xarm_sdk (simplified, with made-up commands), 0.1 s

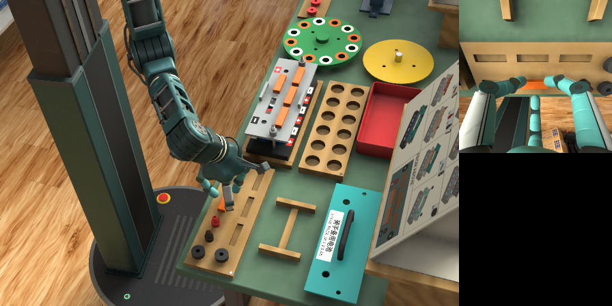R 286 -206 45, 0 0 -100, -60 -80 0, 37, tips 0 -27 152, 23 13 152, -23 13 153. Base. Camera 563 -1014 1114, -21 64 -74, 97 22 -8
arm.set_servo_cartesian([286.1, -205.9, 44.7, -179.9, -0.1, -36.7])
arm.set_gripper_position(210)
arm.move_thumb(0.0, -26.8, 152.0)
arm.move_index(22.8, 13.1, 152.5)
arm.move_middle(-23.1, 13.3, 152.7)
base.move(0.0, 0.0, 0.0)

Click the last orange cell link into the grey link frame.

arm.set_servo_cartesian([287.3, -206.1, 29.7, -180.0, -0.1, -36.7])
arm.set_gripper_position(213)
arm.move_thumb(0.0, -26.4, 152.5)
arm.move_index(23.2, 13.1, 152.6)
arm.move_middle(-23.2, 13.2, 152.2)
